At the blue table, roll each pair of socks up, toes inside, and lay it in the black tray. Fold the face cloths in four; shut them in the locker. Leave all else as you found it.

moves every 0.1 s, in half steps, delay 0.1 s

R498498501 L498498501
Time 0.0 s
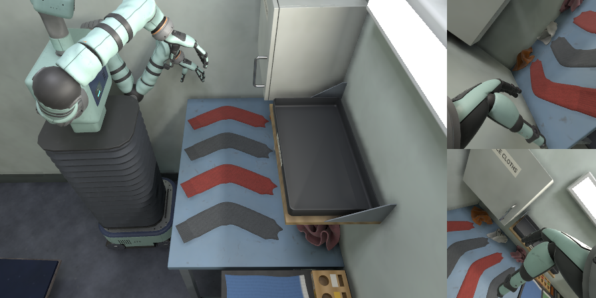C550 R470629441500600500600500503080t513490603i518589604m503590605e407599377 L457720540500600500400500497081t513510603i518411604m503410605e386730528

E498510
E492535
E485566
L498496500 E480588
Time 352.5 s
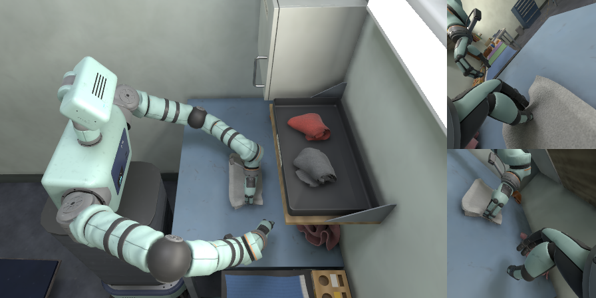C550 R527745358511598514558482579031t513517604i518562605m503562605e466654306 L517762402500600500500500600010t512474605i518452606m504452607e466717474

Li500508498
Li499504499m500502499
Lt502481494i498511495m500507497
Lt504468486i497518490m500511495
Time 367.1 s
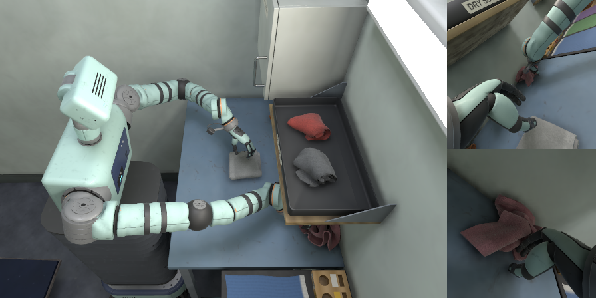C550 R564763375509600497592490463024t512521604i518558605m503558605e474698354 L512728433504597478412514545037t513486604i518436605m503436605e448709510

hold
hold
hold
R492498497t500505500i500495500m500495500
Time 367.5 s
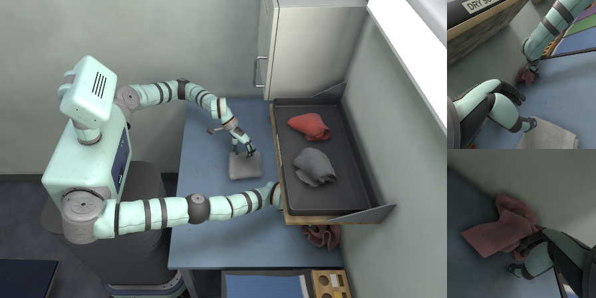C550 R564763376507600497592493463024t512521604i518557605m503558605e473699358 L512728433504597478412514545037t513486604i518436605m503436605e448709510

hold
Ri500495500m500495500
Rt500504500i500494500m500495500
Rt500503500i500494500m500495500
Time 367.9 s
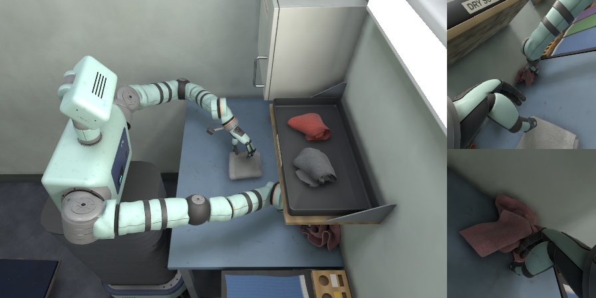C550 R564763376507600497592492463016t513525604i518554606m503554605e473699357 L512728433504597478412514545037t513486604i518436605m503436605e448709510

Rt500503500i500494500m500495500
Rt500503500i500493499m500495500
Rt500504500i500493499m500495500
Rt500504500i500494499m500495500
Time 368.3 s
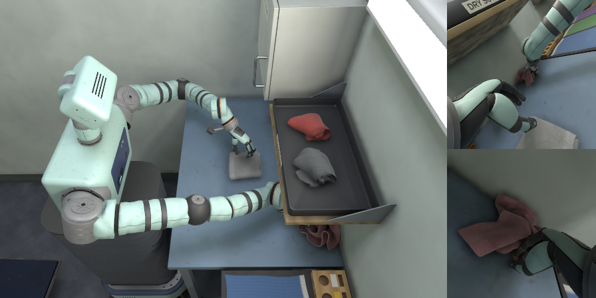C550 R564763376507600497592492463007t513528604i518547606m503548605e473699357 L512728433504597478412514545037t513486604i518436605m503436605e448709510

Rt500504500i500495499m500495500
Rt500504500i500495499m500495500
Rt500504500m500495500
Rt500505500m500495500
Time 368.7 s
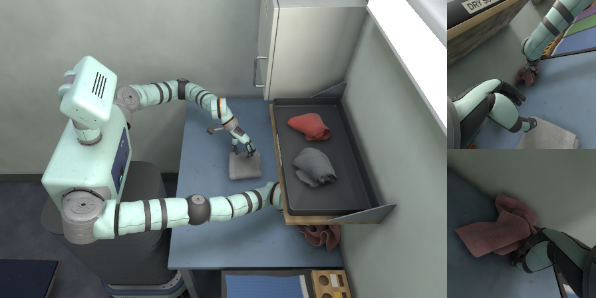C550 R564763376507600497592492463000t513532605i518542605m503542605e473699357 L512728433504597478412514545037t513486604i518436605m503436605e448709510

Rt500506500i500497499
Rt500507499
R492500497t500508499i500499500m500499500
Rt502518493i498492497m501494497
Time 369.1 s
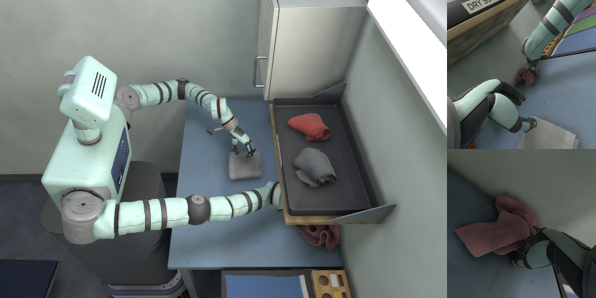C550 R564763376507600497592492463000t512533606i518540605m503539606e473699357 L512728433504597478412514545037t513486604i518436605m503436605e448709510

Rt504530484i497483491m501490494
Rt506540476i496476485m502486491
Rt507537478
hold
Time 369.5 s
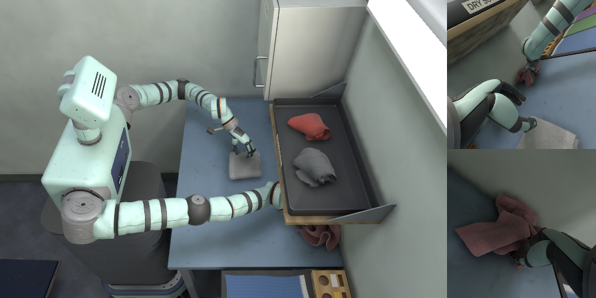C550 R564763376507600497592492463000t511540604i518538604m504538605e473699357 L512728433504597478412514545037t513486604i518436605m503436605e448709510

Ri496479487
R492500497
Ri496479487
R492500497
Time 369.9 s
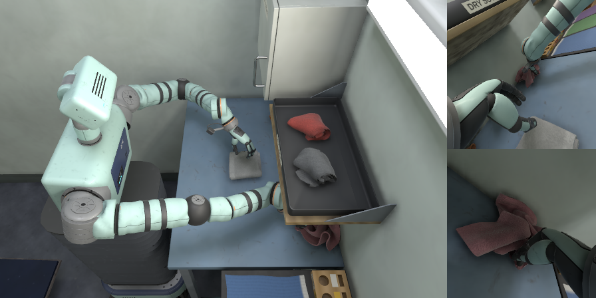C550 R564763376507600497592492463000t511544603i518538604m503537605e473699356 L512728433504597478412514545037t513486604i518436605m503436605e448709510

R490500497
hold
hold
Rt507530481
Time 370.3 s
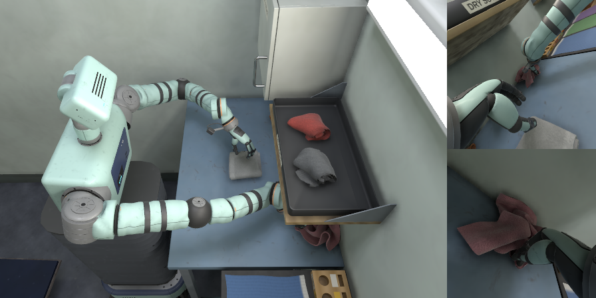C550 R563763376507600497592492463000t511545603i518538604m503537605e474698354 L512728433504597478412514545037t513486604i518436605m503436605e448709510

hold
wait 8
R486490501500498496500
R476482504497494492500t507529481
R474478504497494490500
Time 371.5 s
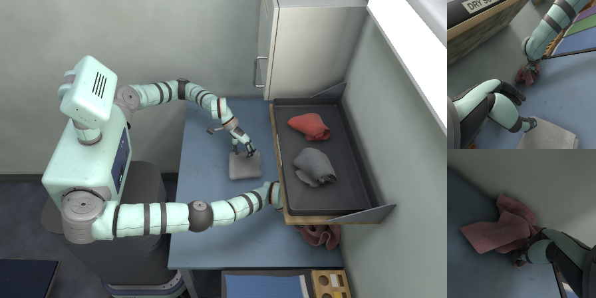C550 R562762376509600497593490464000t511546602i518537604m503537605e475697351 L512728433504597478412514545037t513486604i518436605m503436605e448709510

R473474505497494490500m502489493e508472459
R471474505497490488500e508470463
R470478503497486488500m501494496
R470478501497486488500
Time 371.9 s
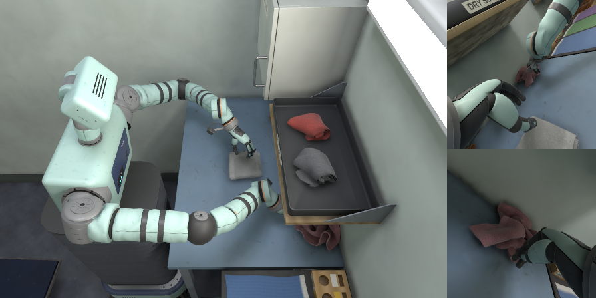C550 R557757378519598495594481471000t511547602i518537604m504532602e477690339 L512728433504597478412514545037t513486604i518436605m503436605e448709510

R472480501497488488500t502492503i500504502m499507504
R474480502497488488500t502489503i500505502m499510504
R474480502497488490500i500504501m499510503
R482488500499492494500t501492502
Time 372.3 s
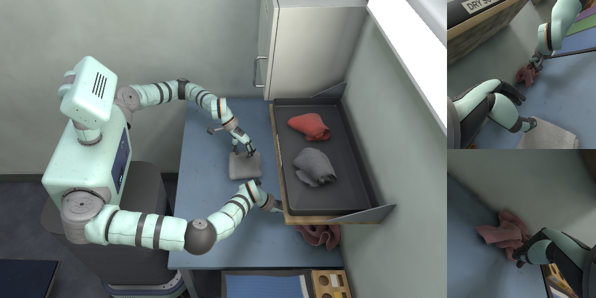C550 R552753379529596495594471481000t511545602i518542605m504533601e477686331 L512728432504597478412514545037t513486604i518436605m503436605e448709510

Rt500492502i501500500
Rm498508505
hold
R498496500t499492502
Ri501502500
hold
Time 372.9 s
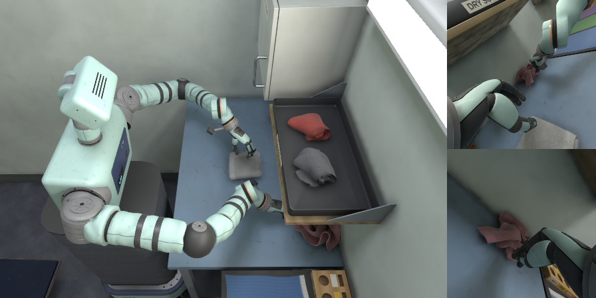C550 R550752379530595495594469483000t511544601i519540605m504533600e477685329 L512728432504597478412514545037t513486604i518436605m503436605e448709510

Rt498493501m497508505
Ri502502501
Rt498494501
Ri502502501
Rt497495501
Rm497508505
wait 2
R502498498500502500500t496489502i502505501m496512505
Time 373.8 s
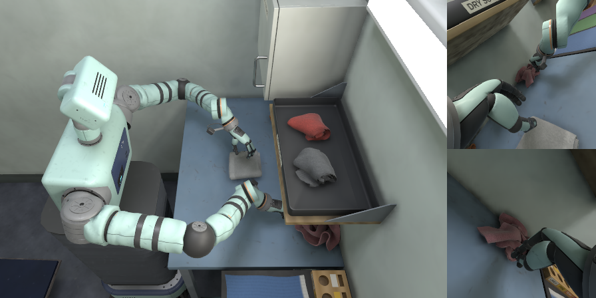C550 R550752379530595495594469483000t512544600i521540605m504533600e477685329 L512728432504597478412514545037t513486604i518436605m503436605e448709510

R506500497500506500500t496479503i502514503m496522506
R506500497500508500500t496472503i502524504m496526506
R506500499500508502500t496474502i501517502
R508500499500508502500t499486500i499512499m500512500
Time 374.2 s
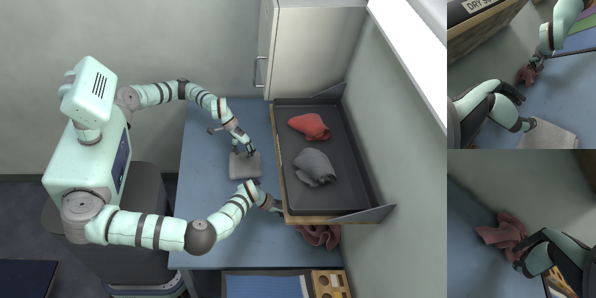C550 R552753379530595494593470479018t509524603i523557608m500553606e477686330 L512728432504597478412514545037t513486604i518436605m503436605e448709510

R506500499500508500500t501495500i498506499
R506498499500508500500t502499501i498502499m501503500
R506498499502508500500i498500499m502501500
R506500499502508500500i498498499
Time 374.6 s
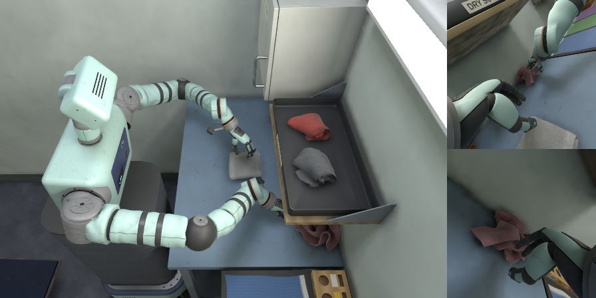C550 R554754378528596492592471473034t510516603i521564607m501561606e477688334 L512728433504597478412514545037t513486604i518436605m503436605e448709510

R508500499500506500500t501501501i498499499
R508498499500506502500
R506498499500508502500t501500501m501500500
R506498497500508500500t501500500i499500499
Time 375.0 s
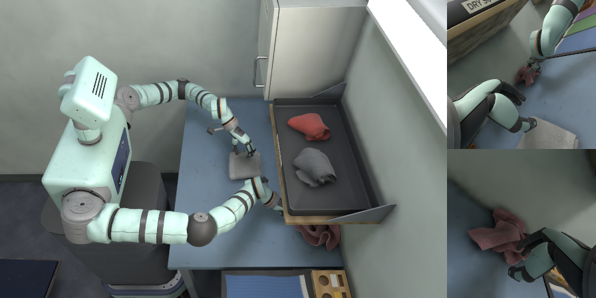C550 R556754378526596491590472468032t511517604i519562606m502561606e477689337 L512728433504597478412514545037t513486604i518436605m503436605e448709510

R506500497500508500500t501500500
R504504496t502501500i499500499
R504510496502500502500i499500500
R504512496502500502500
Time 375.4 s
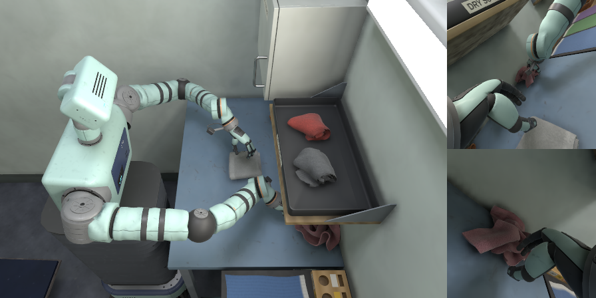C550 R558756378525596490589473464032t512517604i518562605m503561606e477691341 L512728433504597478412514545037t513486604i518436605m503436605e448709510

R503512494502500502500
R502510496502500502500
R502510496
R502508496
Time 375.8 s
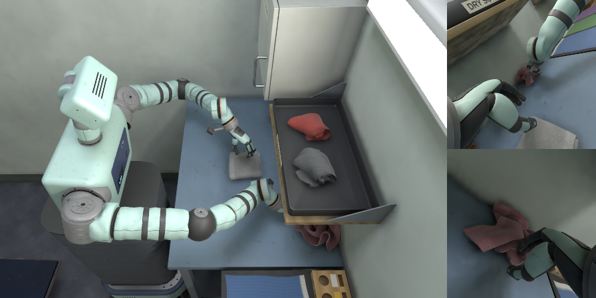C550 R560759378523597491590475463031t513517604i518562605m503561606e476693343 L512728433504597478412514545037t513486604i518436605m503436605e448709510

R500506496500500500500
R500506496
R500506496502500502500
R502504496503500506500
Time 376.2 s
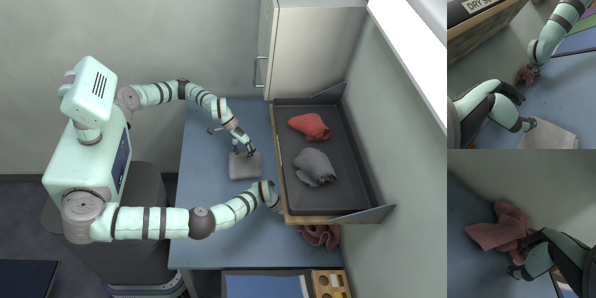C550 R561761377523597491590476463031t513517604i518562605m503561606e476695345 L512728433504597478412514545037t513486604i518436605m503436605e448709510

R505500494505500511500
R505500494507500515500
R502500496505500515500
R498500496503500508500
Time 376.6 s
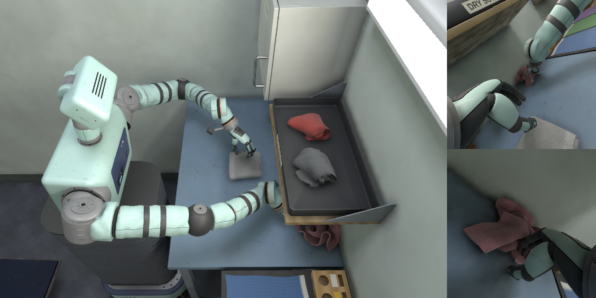C550 R562762377514599495592485463031t513517604i518561605m503561606e475697348 L512728433504597478412514545037t513486604i518436605m503436605e448709510

R496500498
hold
hold
Rt500502500i500498500m500496499
Rt500504500i500496500m500494499
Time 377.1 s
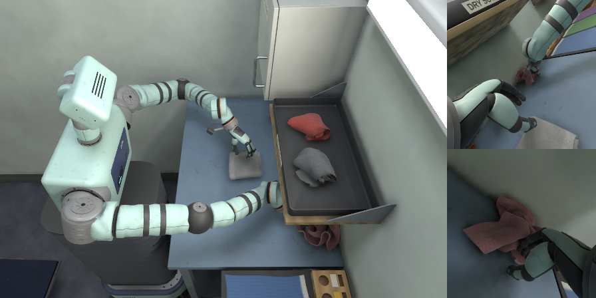C550 R562762377512599496592488463031t513517604i517561605m503561606e475697350 L512728433504597478412514545037t513486604i518436605m503436605e448709510

Ri500496500
Rt500503500i500495500m500495500
Rt500503500i500495500m500496500
Rt500503500i500495500m500496500
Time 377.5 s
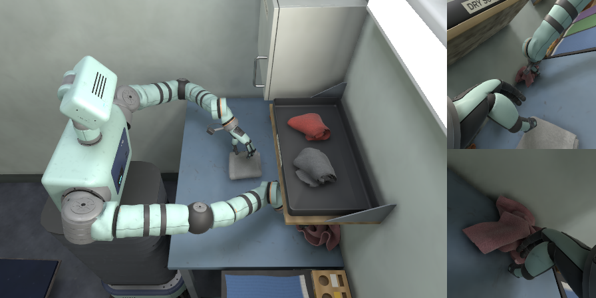C550 R562762377512599496592488463022t513521604i517558605m503555605e475697350 L512728433504597478412514545037t513486604i518436605m503436605e448709510

Rt500503500i500494500m500495500
Rt500503500i500494500m500495500
Rt500503500i501494500m500495500
Rt499504500i501494500m500495500
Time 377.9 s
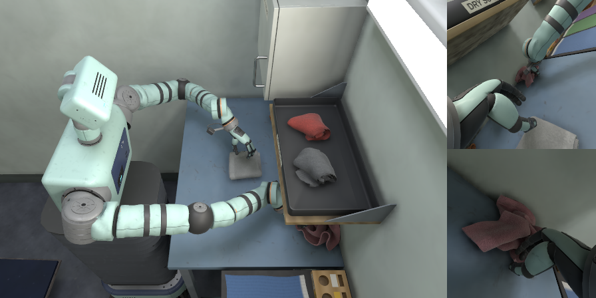C550 R562763377511599496592488463014t513524604i517552606m503549605e475697350 L512728433504597478412514545037t513486604i518436605m503436605e448709510

Ri500494500m500495500
Rt500504500i500494500m500495500
Rt500504500i500493499m500495500
Rt500504500i500493498m500495500
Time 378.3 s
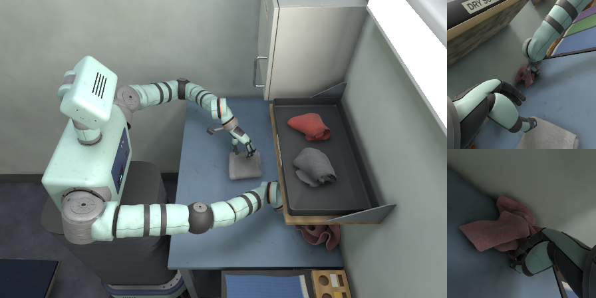C550 R562763377511599496592488463004t513528604i518546606m503544605e475697350 L512728433504597478412514545037t513486604i518436605m503436605e448709510

Rt500504500i500494498m500494500
Rt500505500
Rt500506500
Rt501505499i499498500m501497499
